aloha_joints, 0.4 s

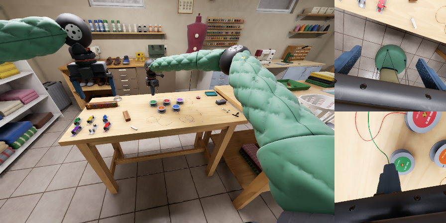R joints 107 23 -114 72 -70 78 -73, 955 -102 84, 0 0 -100, -89 -45 0, 0. L joints 112 47 -88 119 111 -98 73, 623 155 271, 0 0 -100, 0 -100 0, 110. Torso joints 544. Camera 150 -19 480, 79 -20 -58, -24 -97 0
[1.953, 0.826, -1.540, 2.075, 1.942, -1.712, 1.278, 1.00, 1.865, 0.397, -1.996, 1.259, -1.222, 1.363, -1.266, 0.00, 0.544]

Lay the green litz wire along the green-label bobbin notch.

[1.953, 0.825, -1.540, 2.074, 1.942, -1.713, 1.278, 1.00, 1.886, 0.401, -2.012, 1.320, -1.209, 1.349, -0.991, 0.00, 0.544]
